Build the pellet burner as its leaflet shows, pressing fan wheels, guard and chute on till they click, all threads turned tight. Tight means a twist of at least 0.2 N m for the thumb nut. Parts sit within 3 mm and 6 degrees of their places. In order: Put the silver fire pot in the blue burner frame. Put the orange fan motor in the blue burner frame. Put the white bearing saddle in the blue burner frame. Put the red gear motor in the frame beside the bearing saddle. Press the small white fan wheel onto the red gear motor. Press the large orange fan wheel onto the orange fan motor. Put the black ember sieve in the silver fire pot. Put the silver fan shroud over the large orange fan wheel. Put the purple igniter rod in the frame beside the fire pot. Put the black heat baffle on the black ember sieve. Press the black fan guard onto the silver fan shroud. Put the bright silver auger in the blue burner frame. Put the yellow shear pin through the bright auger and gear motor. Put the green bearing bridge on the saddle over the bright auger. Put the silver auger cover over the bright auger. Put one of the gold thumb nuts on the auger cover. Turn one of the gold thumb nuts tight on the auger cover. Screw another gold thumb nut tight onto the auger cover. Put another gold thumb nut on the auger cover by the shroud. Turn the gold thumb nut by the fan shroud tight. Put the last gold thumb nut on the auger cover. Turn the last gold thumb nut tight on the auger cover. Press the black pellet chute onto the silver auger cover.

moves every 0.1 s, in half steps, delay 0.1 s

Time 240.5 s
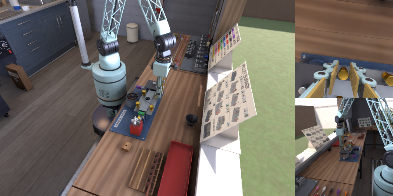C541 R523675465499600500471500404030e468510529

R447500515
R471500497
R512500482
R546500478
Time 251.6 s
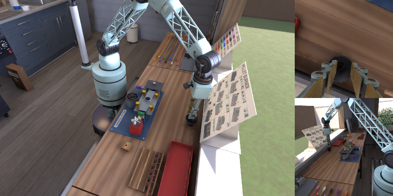C541 R570680426499600502503498600037e499539501

R508508491
hold
hold
hold
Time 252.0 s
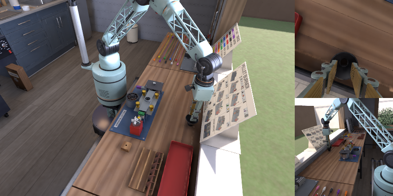C541 R572681424500600501505499600037e500541500

R500500500498500499540
R500500500500500500540
R500500500500500500540
R500500500500500500540
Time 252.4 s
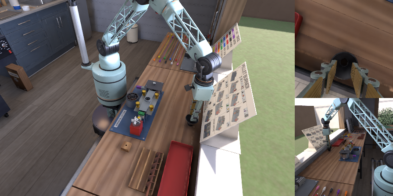C541 R572681424500600500504500600044e500540500

R500500500500500500539
hold
hold
hold
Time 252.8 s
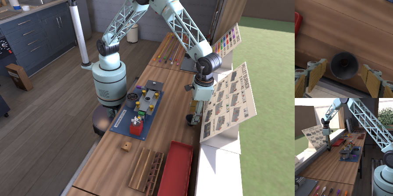C541 R572681424500600500505500600090e500540500

R500508500
R499522502
R499532502
R502532501
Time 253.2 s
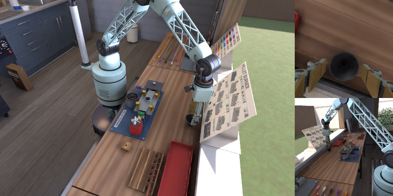C541 R572684424500600500505500600090e501541499

R502522501
R500510500
hold
hold
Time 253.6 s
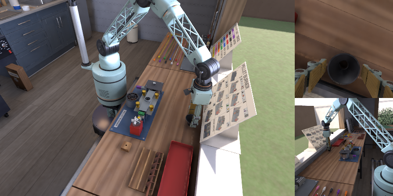C541 R572688424500600500504500600090e502543498

hold
R500500500500500500460
R500500500500500500460
R500500500500500500460
R500500500500500500460
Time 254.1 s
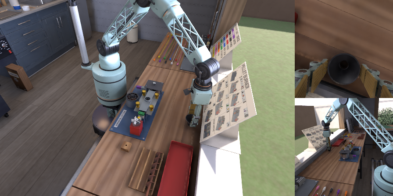C541 R572688424500600500504500600076e502543498

R500500500500500500490
R500500500500500500490
R497492501500500500490
R492478504
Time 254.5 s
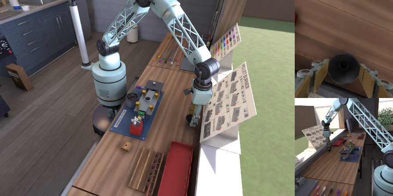C541 R572688424500600500504500600075e502543498

R476466510
R456464519
R432462529
R414460538
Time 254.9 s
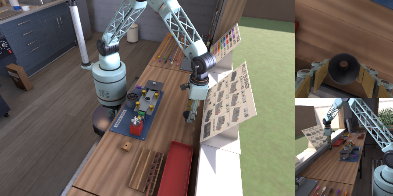C541 R565681427501600499504501600075e497537502

R400456544
R395458545502498504500
R395458545
R395456545
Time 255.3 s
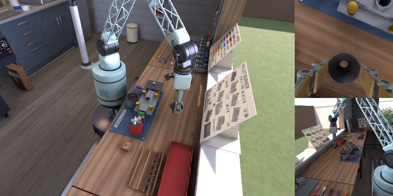C541 R545673436503600499504501600075e482523511

R395456545
R397456546
R400462544
R408468539
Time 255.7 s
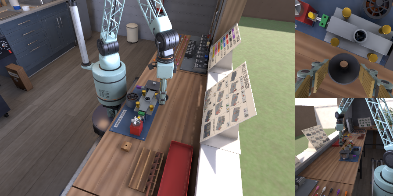C541 R523664446503600499504501600075e466511523

R423482532
R436494527
R453506519
R468516512502498504500
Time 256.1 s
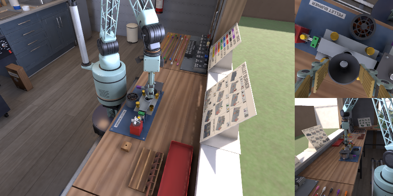C541 R508661453502600499504501600075e455505532

R484516506
hold
hold
hold
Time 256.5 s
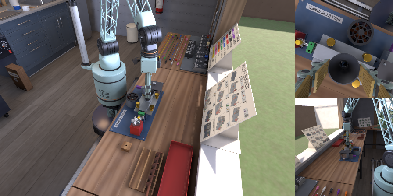C541 R505663454500600500503500600075e454505532

hold
R500504500
R500506500
R500508500
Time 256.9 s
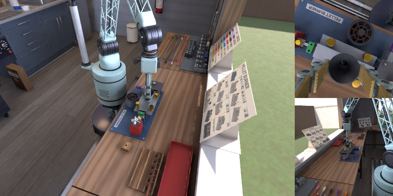C541 R505664454500600500503500600075e455505532

R500506500
R500506500
R500502500
hold
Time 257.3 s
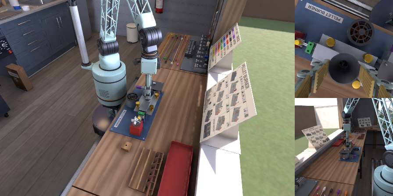C541 R505665454500600500503500600075e455505531

hold
R500504500
R500508500
R500512500
R500510500
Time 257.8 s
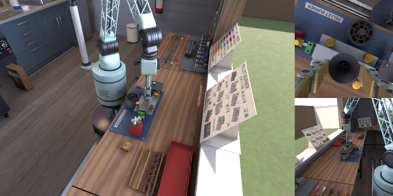C541 R505666454500600500503500600075e455506531

R500506500
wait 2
R500510500
R500514500
R500518500
R500522500
